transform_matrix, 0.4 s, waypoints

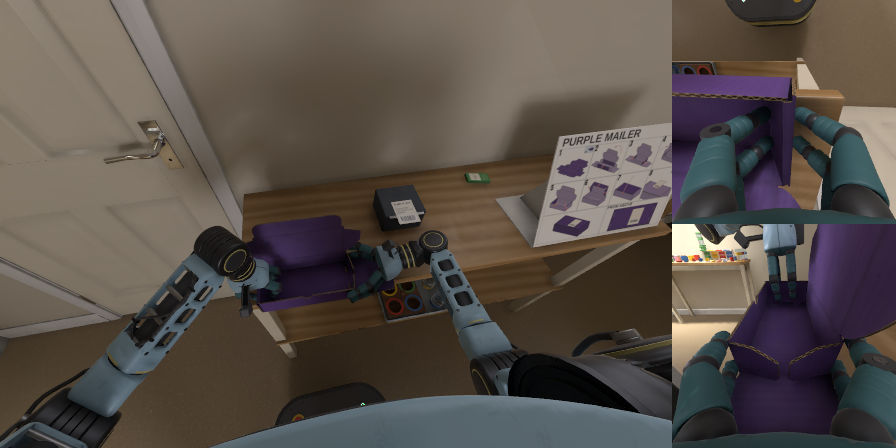R 405 -105 829, 0 97 -24, 100 0 -1, 112, tips 19 -63 132, 19 70 128, -19 61 132, -19 -61 132. L 409 109 828, 10 -9 -99, 4 100 -9, 22, tips 18 17 131, 19 -21 131, -19 -19 131, -19 17 131. Base. Head -12 53. Camera 126 -15 1424, 59 -12 -80, -20 -98 0
right matrix: 0.006 1.000 0.001 0.405 0.245 -0.002 0.970 -0.105 0.970 -0.006 -0.245 0.829; gripper: 0.112; thumb: 0.019 -0.063 0.132; index: 0.019 0.070 0.128; middle: -0.019 0.061 0.132; ring: -0.019 -0.061 0.132
left matrix: -0.995 0.035 0.098 0.409 0.026 0.995 -0.095 0.109 -0.101 -0.092 -0.991 0.828; gripper: 0.022; thumb: 0.018 0.017 0.131; index: 0.019 -0.021 0.131; middle: -0.019 -0.019 0.131; ring: -0.019 0.017 0.131
base: 0.000 0.000 0.000
head: -0.201 0.921

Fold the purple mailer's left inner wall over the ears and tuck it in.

right matrix: 0.008 1.000 0.003 0.405 0.246 -0.005 0.969 -0.105 0.969 -0.007 -0.246 0.829; gripper: 0.094; thumb: 0.019 -0.051 0.135; index: 0.019 0.052 0.133; middle: -0.019 0.039 0.135; ring: -0.019 -0.040 0.135
left matrix: -0.995 0.035 0.098 0.409 0.026 0.995 -0.094 0.116 -0.101 -0.091 -0.991 0.828; gripper: 0.016; thumb: 0.018 0.011 0.131; middle: -0.019 -0.020 0.131; ring: -0.019 0.010 0.131
